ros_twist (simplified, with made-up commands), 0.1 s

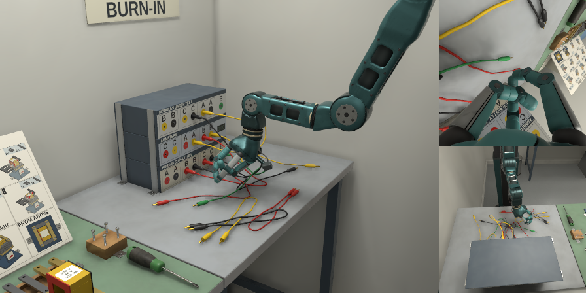R 532 137 928, 39 61 -69, 37 59 72, 11, tips 0 30 106, 7 4 149, -3 2 146. Base. Camera -145 1079 1441, 55 -77 -34, -82 -58 -1

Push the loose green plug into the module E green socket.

twist: {linear: {x: 0.000, y: 0.000, z: 0.000}, angular: {x: 0.00, y: 0.00, z: 0.00}}
gripper: {position: 0.025}
thumb: {thumb_x: 0.000, thumb_y: 0.000, thumb_z: 0.000}
index: {index_x: 0.133, index_y: 0.077, index_z: 0.082}
middle: {middle_x: -0.148, middle_y: 0.084, middle_z: 0.098}
cmd_vel: {linear: {x: 0.000, y: 0.000}, angular: {z: 0.00}}
